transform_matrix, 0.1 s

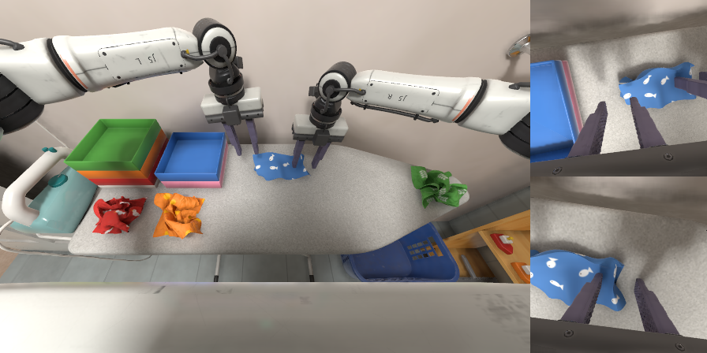R 504 -127 899, 0 7 -100, 0 -100 -7, 53. L 499 51 968, 0 -14 -99, 0 -99 14, 39. Base. Head 0 55. Camera 142 0 1341, 57 0 -82, 0 -100 0
right matrix: 1.000 0.005 -0.002 0.504 0.005 -0.997 0.074 -0.127 -0.002 -0.074 -0.997 0.899; gripper: 0.053
left matrix: 1.000 0.001 0.001 0.499 0.001 -0.991 -0.136 0.051 0.001 0.136 -0.991 0.968; gripper: 0.039
base: 0.000 0.000 0.000
head: 0.001 0.959

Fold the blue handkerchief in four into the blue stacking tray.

right matrix: 1.000 0.006 -0.001 0.505 0.006 -0.997 0.075 -0.133 -0.001 -0.075 -0.997 0.902; gripper: 0.059
head: -0.001 0.958
